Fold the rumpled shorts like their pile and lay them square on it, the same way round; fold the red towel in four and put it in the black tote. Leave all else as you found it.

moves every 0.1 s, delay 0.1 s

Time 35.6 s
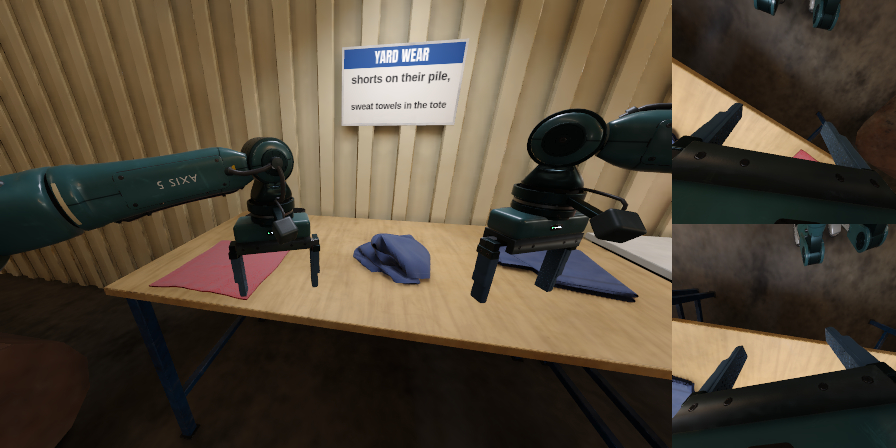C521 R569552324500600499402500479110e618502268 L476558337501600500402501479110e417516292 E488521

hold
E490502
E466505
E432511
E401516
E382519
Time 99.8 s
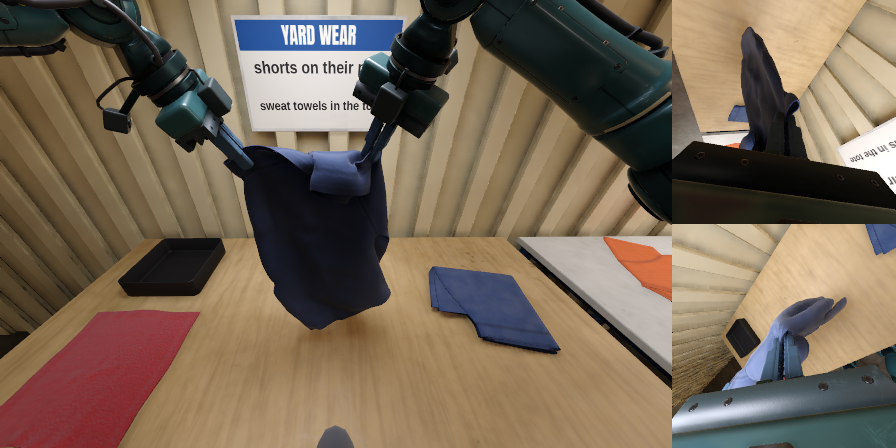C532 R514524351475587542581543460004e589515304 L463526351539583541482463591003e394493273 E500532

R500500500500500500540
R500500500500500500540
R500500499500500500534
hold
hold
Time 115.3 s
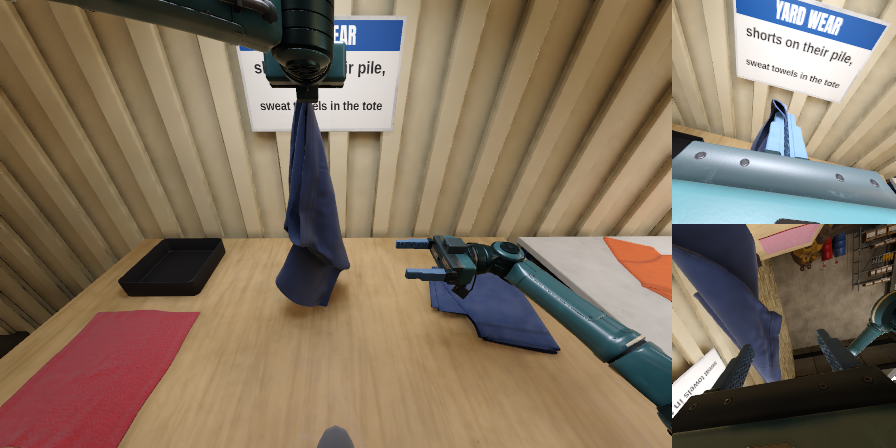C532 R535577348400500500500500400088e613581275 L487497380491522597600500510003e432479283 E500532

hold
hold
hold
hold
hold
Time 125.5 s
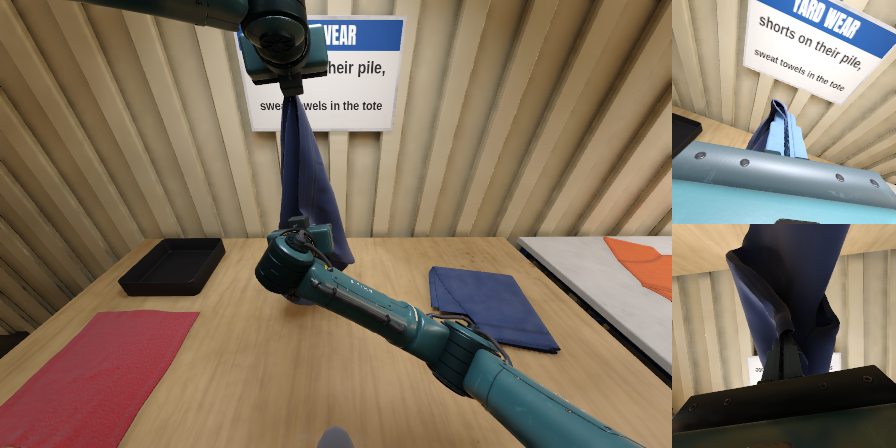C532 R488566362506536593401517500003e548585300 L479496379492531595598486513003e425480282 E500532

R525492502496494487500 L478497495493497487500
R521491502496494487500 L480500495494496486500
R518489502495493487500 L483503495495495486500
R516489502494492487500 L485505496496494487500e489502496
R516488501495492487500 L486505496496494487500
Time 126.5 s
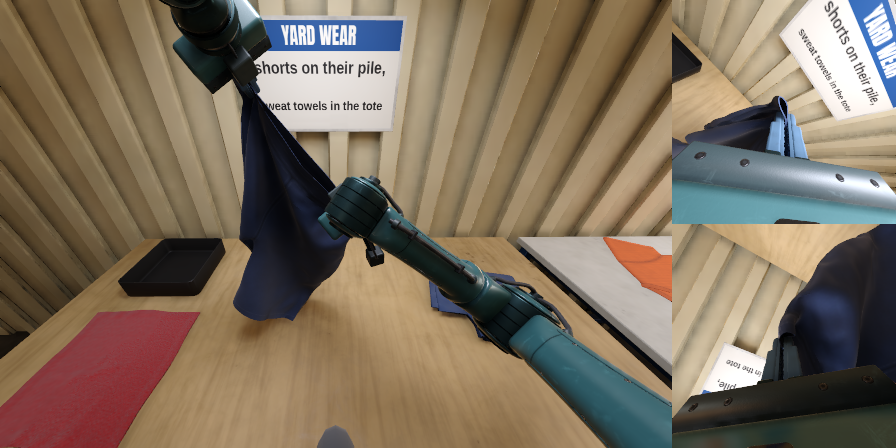C532 R508555363501550586424557468003e568573308 L461499374497551586575444535003e408485279 E500532

R512484502495492488500 L489509495495493488500
R512483501495491489500 L490510495495492488500e493503497
R512482501495491489500 L490510495495492487500e493503496
R512482501496491489500 L490510495495493488500e492504497
R511482501496491489500 L490510496495493488500
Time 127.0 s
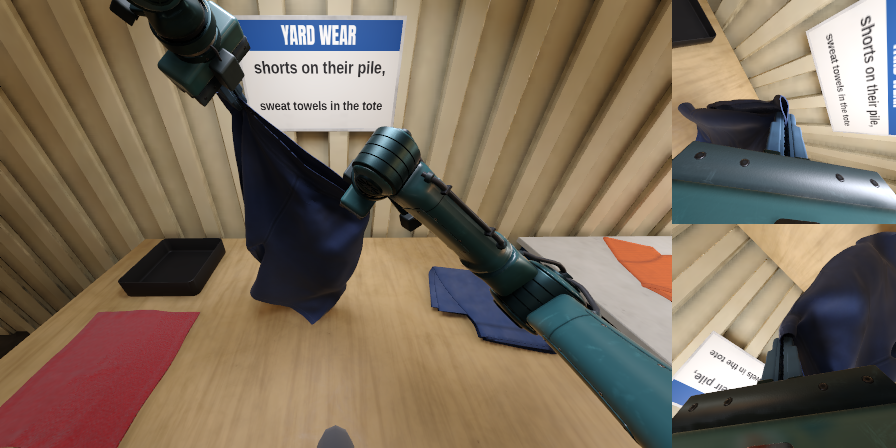C532 R515547364499558581445567451003e573563310 L455505371499559581555433550003e403487277 E500532

R511482501496491488500 L490510496496492487500
R512481501495490488500e511471503 L491511495496492487500
R510478501495489489500e515462502 L493514494494491488500
R508474502494489490500e516457500 L495517494493490488500
R506472502494488490500e513456498 L496518494493490487500e498502502
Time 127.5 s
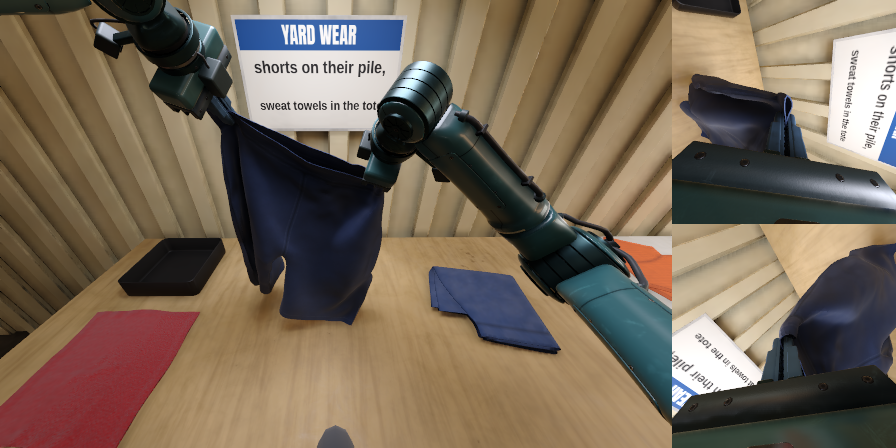C532 R520536365498566575471572437003e579549312 L451511369502566575530428563003e398491277 E500532

R506471501494487490500e512456495 L496518494493490487500
R506471501495488490500e510458493 L496518493493490487500
R506473501495489490500e506461492 L497517493494490488500
R504483500497493494500e504476494 L498511496496494492500
R502494500499497498500
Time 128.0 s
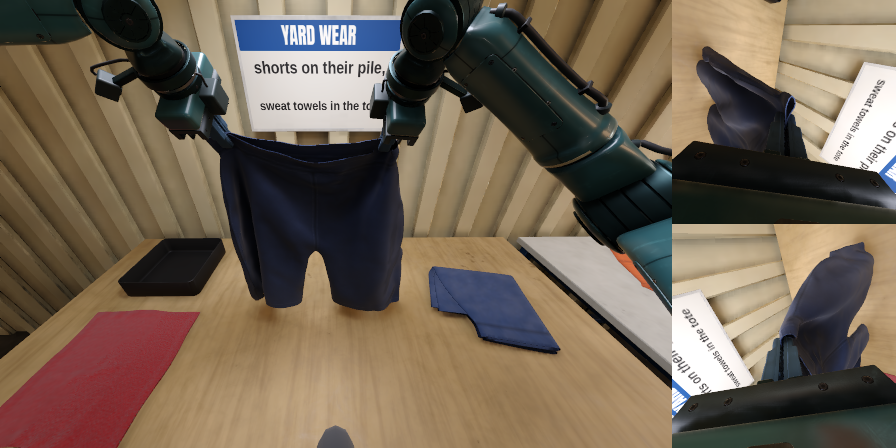C532 R523521366496574567499567426003e584526309 L449521366505574567502433574003e396493276 E500532

L500499500
R500500500
hold
hold
hold
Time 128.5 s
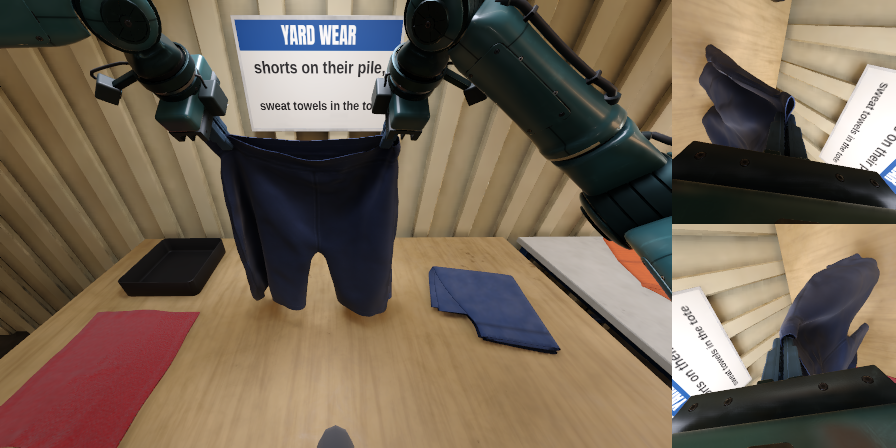C532 R523521366495574567500567426003e585524309 L449521366506574567501433574003e395494276 E500532

hold
hold
hold
hold
hold
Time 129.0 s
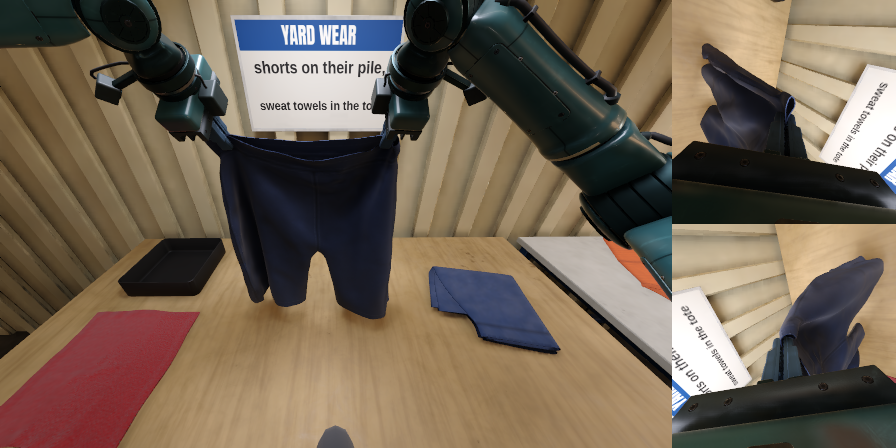C532 R523521366495574567500567426003e585524309 L449521366506574567501433574003e395494276 E500532

hold
hold
hold
hold
hold
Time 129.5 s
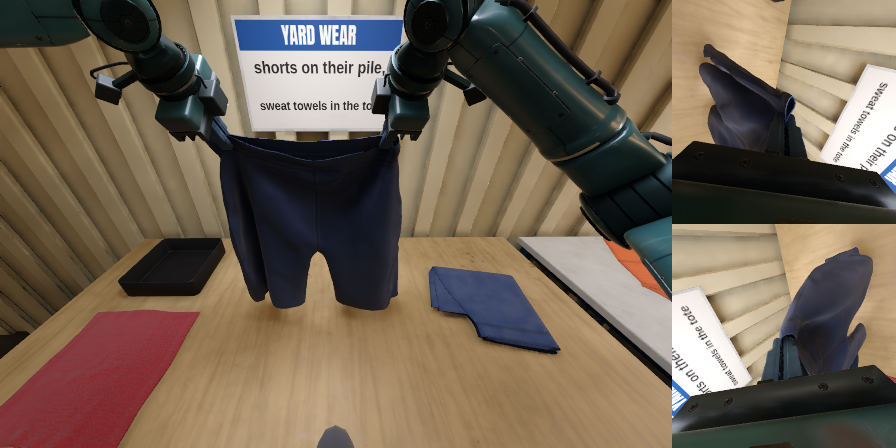C532 R523521366495574567500567426003e585524309 L449521366506574567501433574003e395494276 E500532

hold
hold
hold
hold
hold
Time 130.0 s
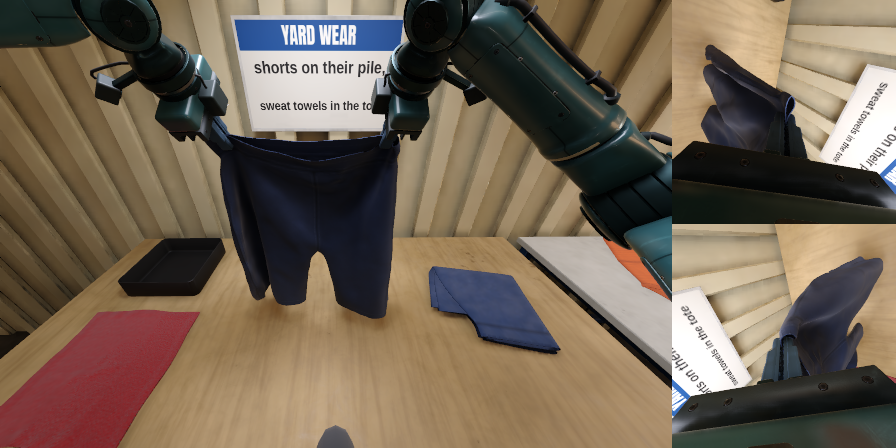C532 R523521366495574567500567426003e585524309 L449521366506574567501433574003e395494276 E500532

hold
hold
hold
hold
hold
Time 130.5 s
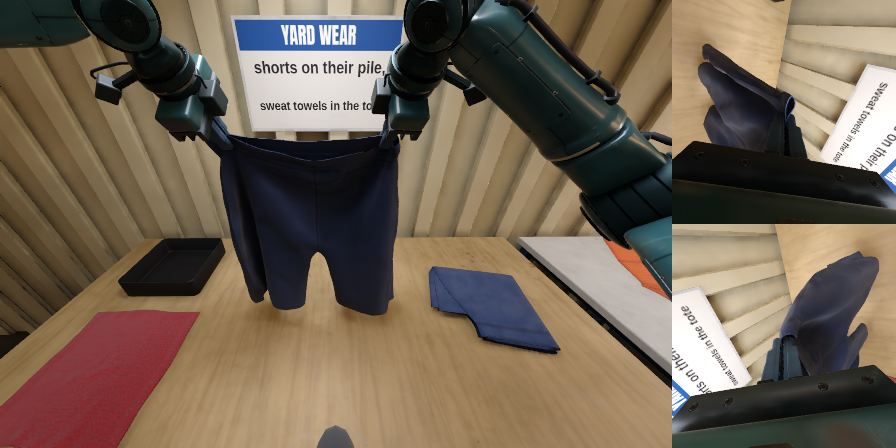C532 R523521366495574567500567426003e585524309 L449521366506574567501433574003e395494276 E500532

hold
hold
hold
hold
hold
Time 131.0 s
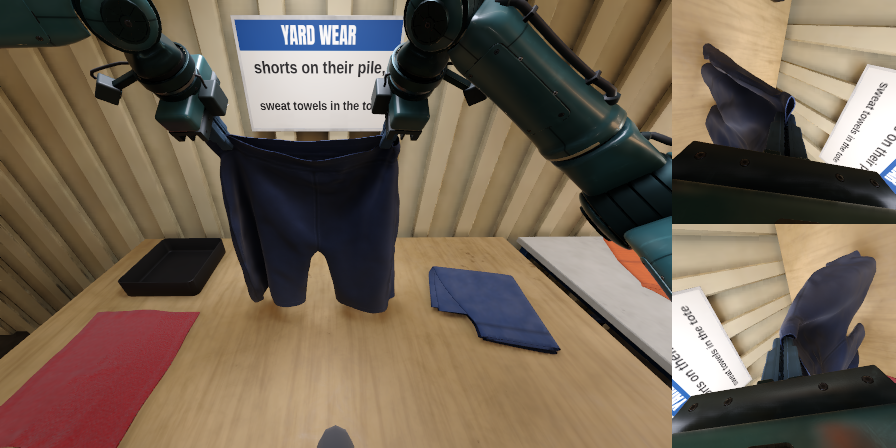C532 R523521366495574567500567426003e585524309 L449521366506574567501433574003e395494276 E500532

hold
hold
hold
R501501516504500500500 L500501516503499500500
R501502533507500500500 L500503533506499500500
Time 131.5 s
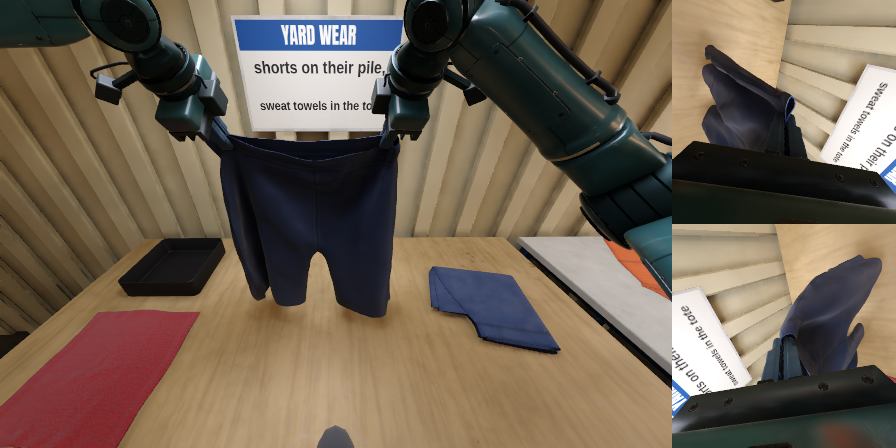C532 R523521366495574567500567426003e585524309 L449521366505574567501433574003e395494276 E500532

R501504540507500499500 L501505540508500499500
R500504540508500499500 L501504540508501499500e510505516
R500502538509500500500 L500502538508500500500
R501502538509500500500 L500502538509500500500
R502503539508500500500 L501503539509500500500
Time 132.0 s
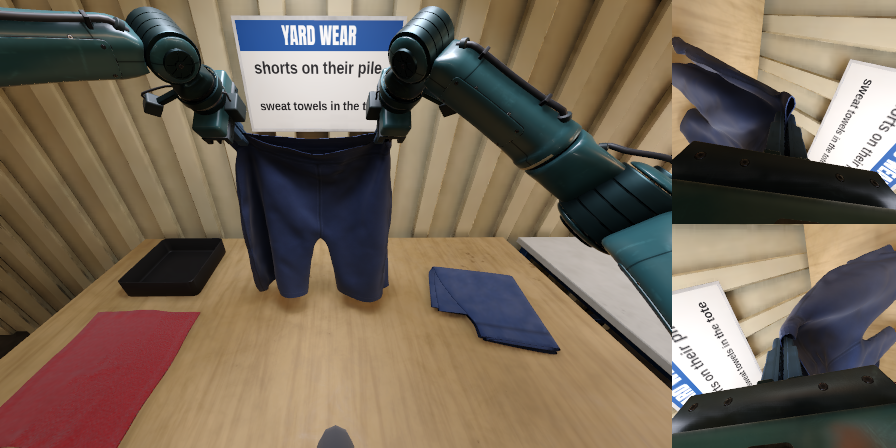C532 R523523387495564576500577436003e582527311 L449523387505565576500424565003e401497286 E500532

R501505539509500499500 L501504539508500499500
R500511538509500499500 L501510538508500499500e514511518
R501519537509500500500 L500518537509500500500e514513518
R501522538509500500500 L501522538509500500500e515516519
R501524538509500500500 L501523538509500500500e516519520
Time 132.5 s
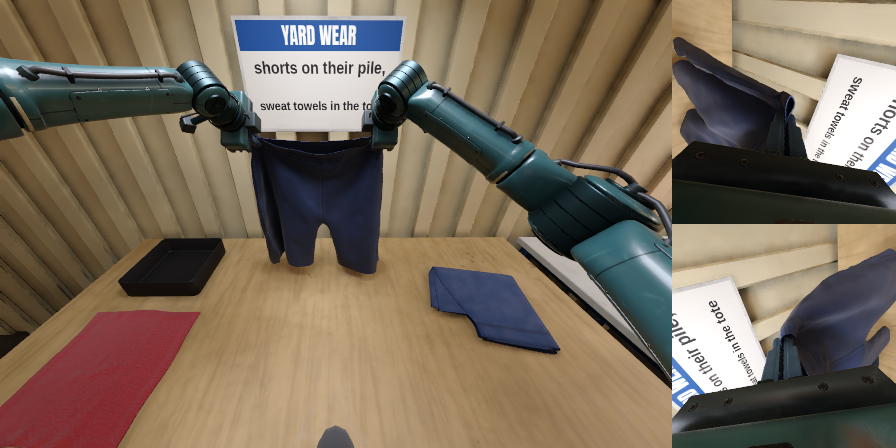C532 R523529408495553585500585447003e576532313 L449530408505553585500415553003e409503296 E500532

R500523537509500500500 L500523537509500500500e517522520
R500523532508500500500 L500523532508500500500e516522518
R500524510 L500524510e502512507
R500526486500500500500 L500525486500500499500e487502495
R500526473497500500500 L499524472498500499500e480498490
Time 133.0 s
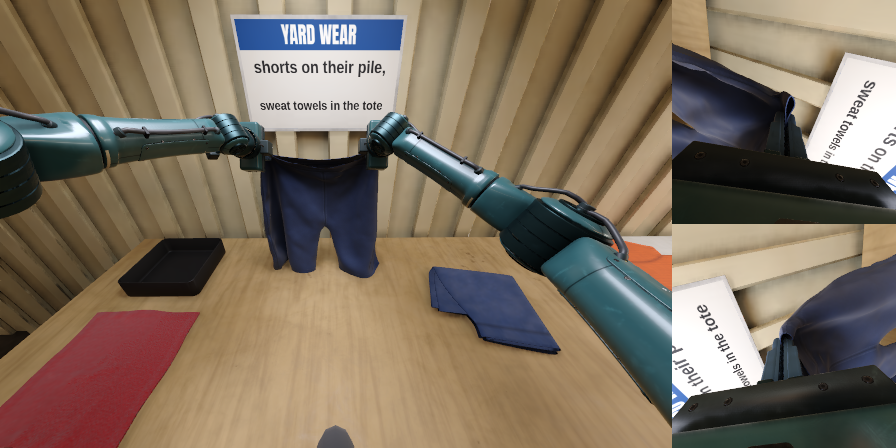C532 R523543420495543590500590457003e571540314 L450544421505544590500410544003e416513304 E500532

R499527471496499500500 L499525471497500500500e477504490
R499528472496500500500 L499527473496500500500e476511491
R500529473496500500500 L500528473496500500500
R500528473497500500500 L500527472497500500500
R500527472497500499500e516511493 L500526472497500500500
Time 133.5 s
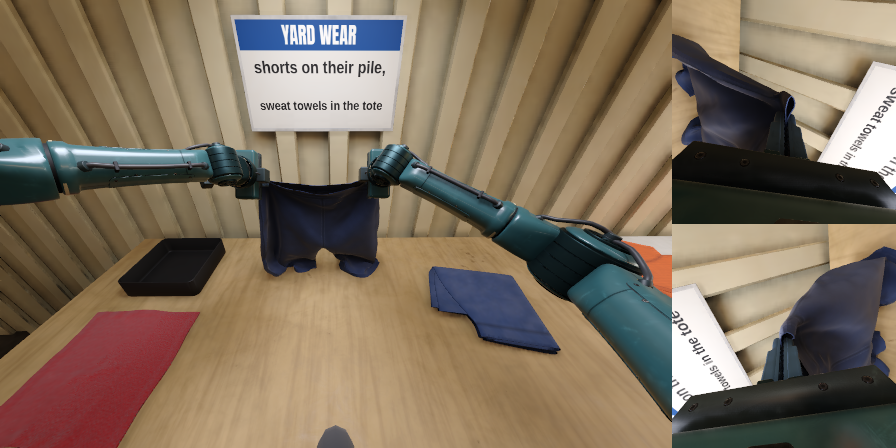C532 R523559404495549587500587451003e584551310 L449559404505549587500413549003e402516299 E500532

R500528472496500500500 L500527473497500500500
R500528473496500500500 L500528473496501500500
R499529471496500500500 L500529471496500500500
R499530468496500500500 L499529468496500500500
R500531467496500500500 L499530467496500500500e487509492
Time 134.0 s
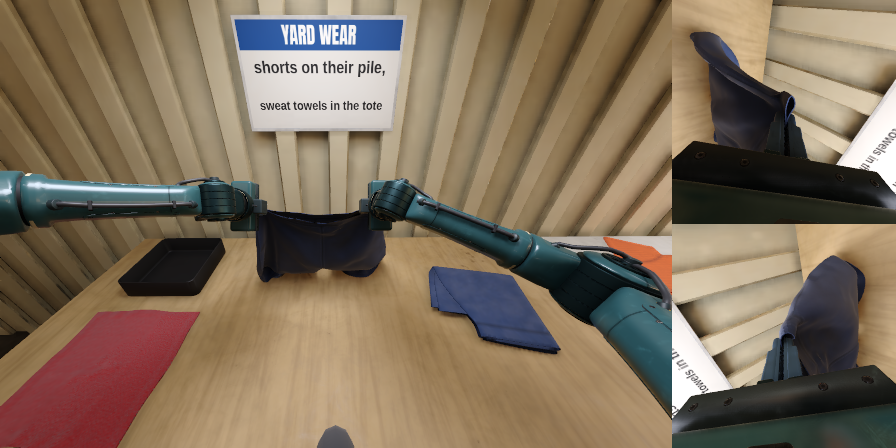C532 R523572390495554584500584446003e590556307 L449573391505554584500416554003e396520296 E500532

R500531467496500500500 L500530467496500500500e489509493
R500531467496500500500 L500530467496500500500e489511493
R500531467496500499500 L499531467496500500500e489512493
R500531467496500499500 L499530467496500500500e491512494
R499531467496500500500 L500531467496500500500e492513495
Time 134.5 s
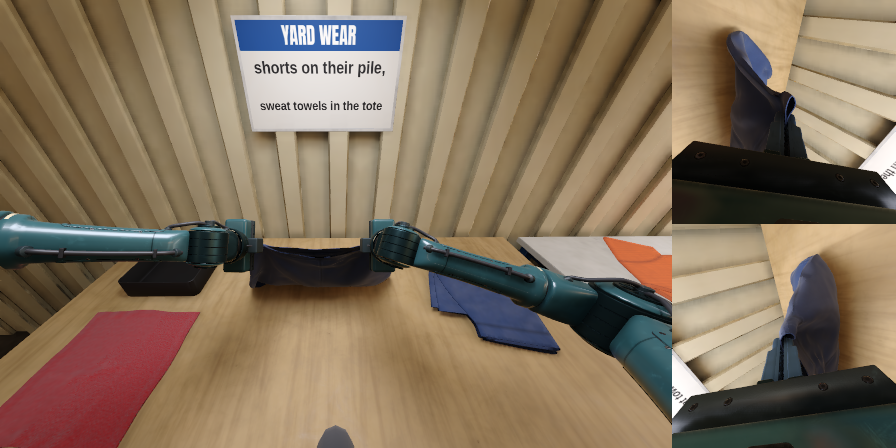C532 R523591371495560580500580440003e597566300 L449591371505561579500421561003e388528291 E500532

R500531467495500500500 L500531467496500500500e491514494
R499529469496500500500 L500529469496500500500e493518495
R500518480 L500517480
R500506493499500500500
L500501500
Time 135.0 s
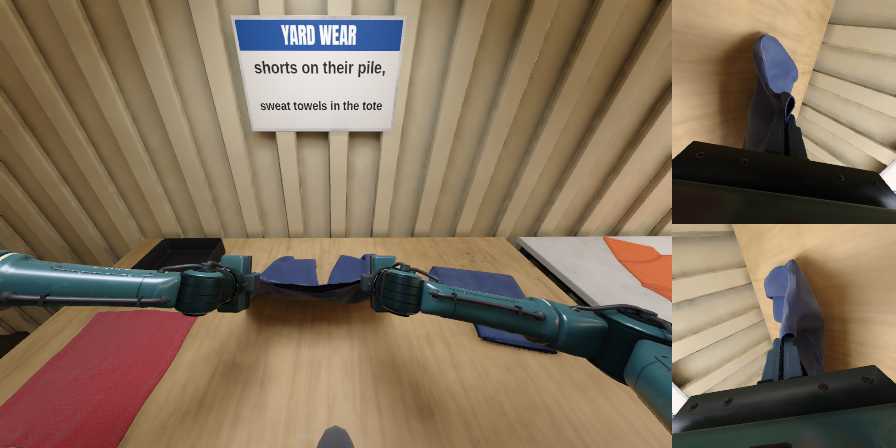C532 R523602359495563577500577437003e599571296 L449602359505564577500423564003e385534289 E500532

hold
L500500500
hold
hold
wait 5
R500513485498500500500 L500513485499500499500
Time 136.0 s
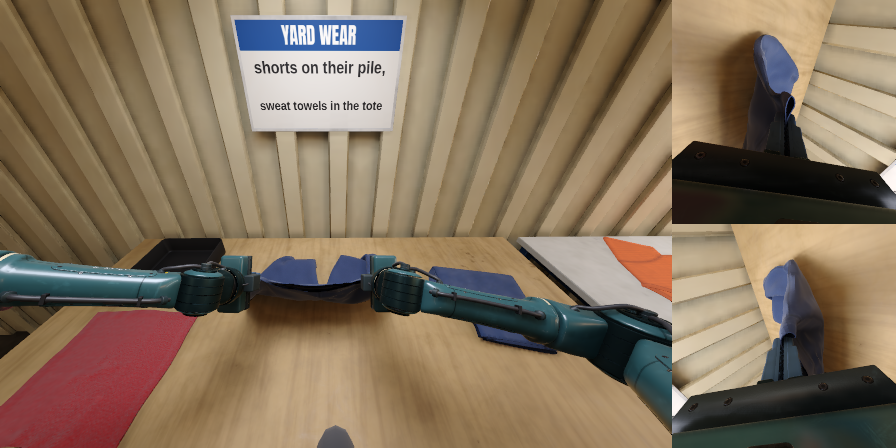C532 R523602359495564577500577436003e599571296 L449602359505564576501423564003e385534289 E500532

R500526470497500500500 L500526470498500499500
R500532463497500499500e503510491 L500530463497500500500e492526491
R500531464497500500500e504514488 L500530464497500500500
R500531464496500500500e503518485 L499531465497500500500
R500532463496500500500e502518485 L500531465497500500500
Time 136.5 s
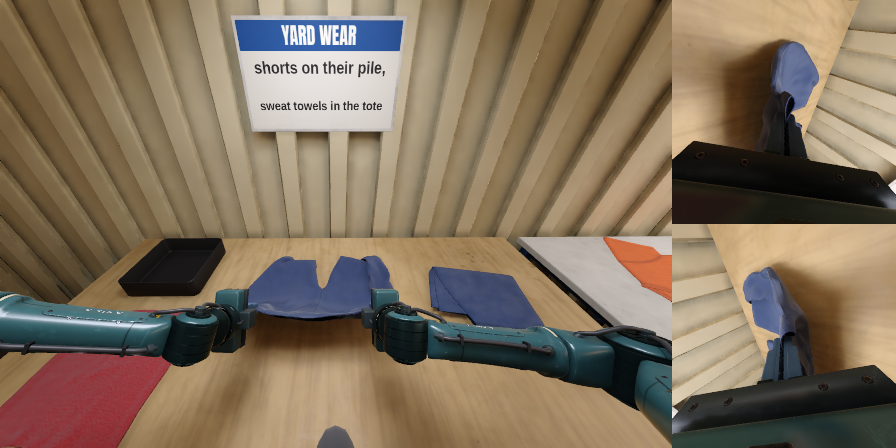C532 R523616343495567574500574433003e601576291 L449616343505567574500426567003e382543286 E500532

R500530464497500500500e501515486 L500530464497500500500e496526490
R500531464497500499500e501516486 L500530464497500499500e495527488
R500528464497500499500e500515486 L499527465497500499500e497522490
R500525465497500500500e500515486 L500524465497500500500e498521489
R500523465e500514486 L500523465e498523487
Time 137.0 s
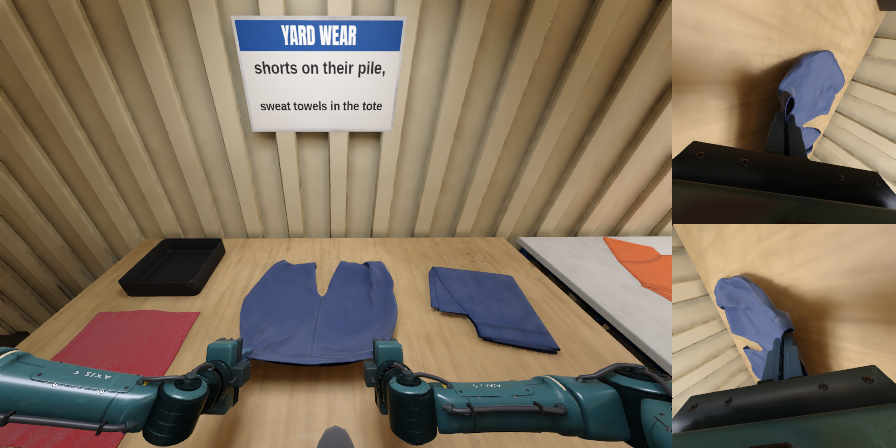C532 R523632324495571570500570429003e602586283 L449632324505571570500430571003e381556281 E500532

R500523464498500500500 L500523464498500500500
R500523464498500500500 L500523464
R500524465498500500500 L501523465498500500500e500523485
R500524465498500500500 L500523465498500500500
R500522467498499500500 L499522467498500500500
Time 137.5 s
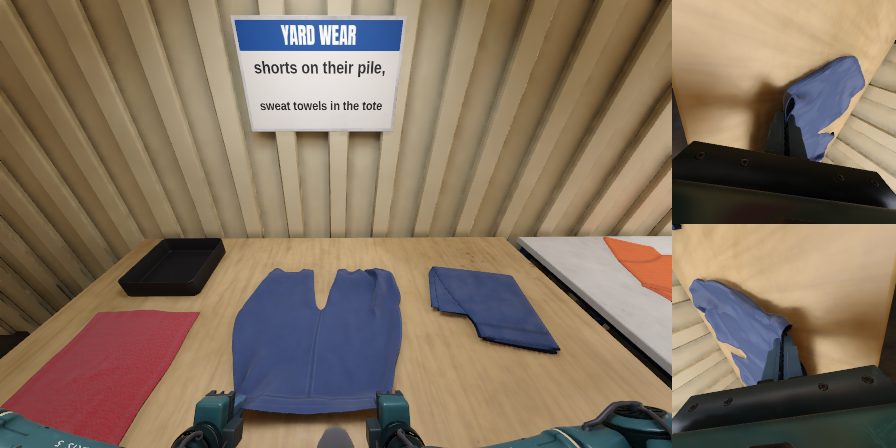C532 R523646303495573568499568426003e601595273 L449646303505573568500432573003e380570273 E500532

R500513479 L500513480
R500505492499500500500 L500505493
hold
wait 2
E500501
E500517
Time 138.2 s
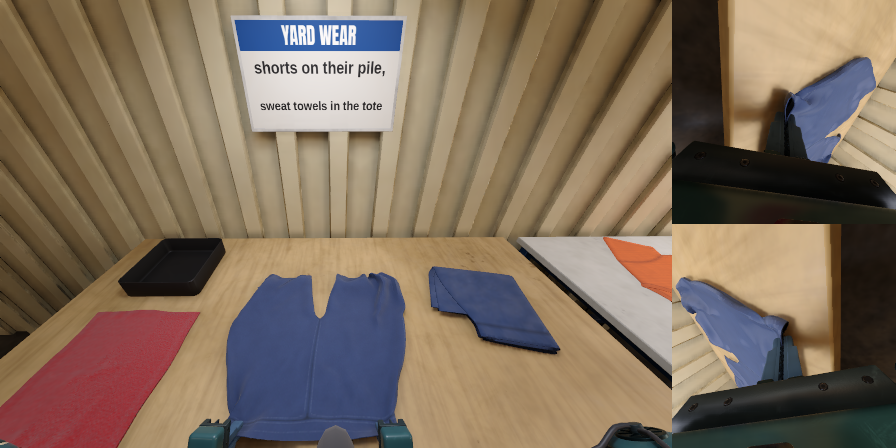C532 R523649298495574567500567426003e601597270 L449649298505574567500433574003e381573271 E500532

E500540
E500560
L500500500499500500500 E500561
E500543
hold
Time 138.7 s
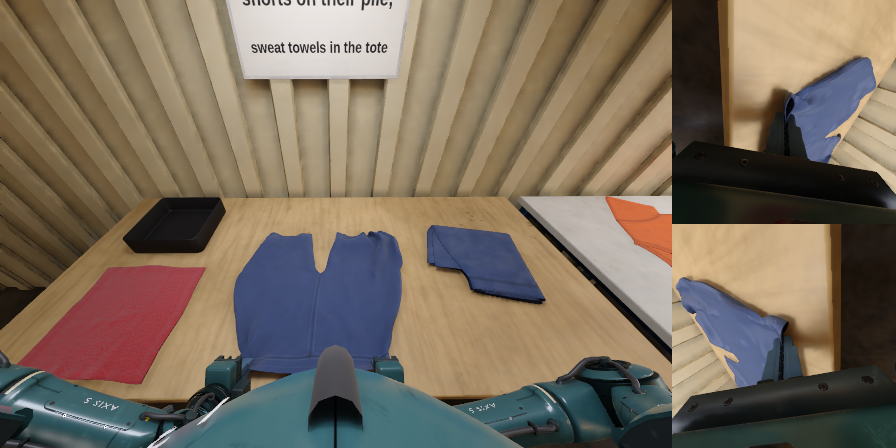C543 R523646300495574567500567426003e601594273 L449646301505574567501433574003e381569274 E500544

hold
hold
hold
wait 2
L500498503500500500522
L500496505
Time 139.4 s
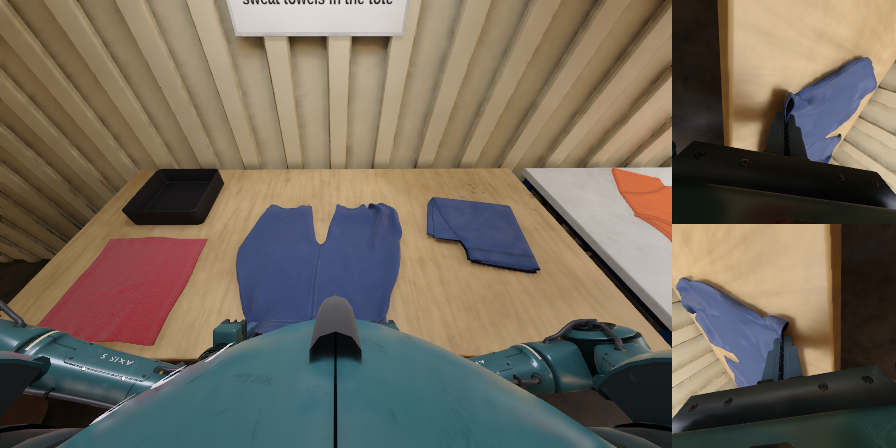C548 R523645301495574567500567426003e601592274 L449645302505574567500433574003e381568275 E500548

L500496504
L499498501500500500516
L491497498
L483495495e484488478
L479494494
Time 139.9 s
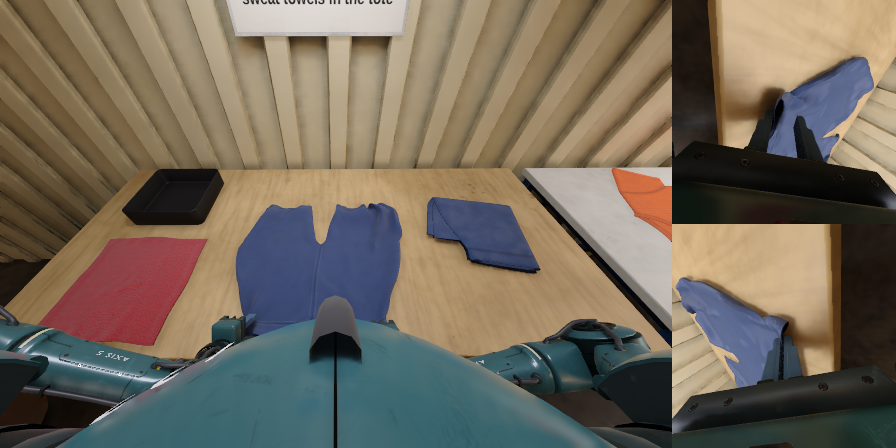C548 R523645301495574567500567426003e601592273 L447643303505574567500433574030e379566274 E500548

L478494494
L478494495
L480495496
L488496497
hold
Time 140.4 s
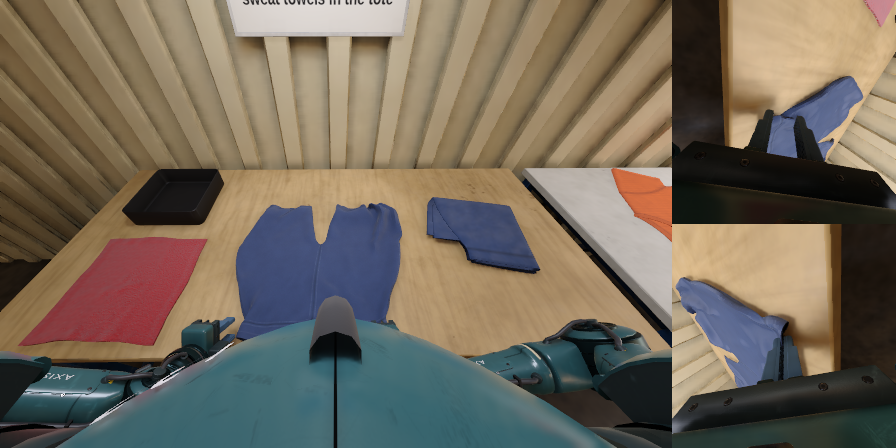C548 R523645301495574567500567426003e601592274 L436640300505574567500433574030e371557261 E500548

hold
hold
L488494514497500500507
L477488528494501501513
L473485534494501501500
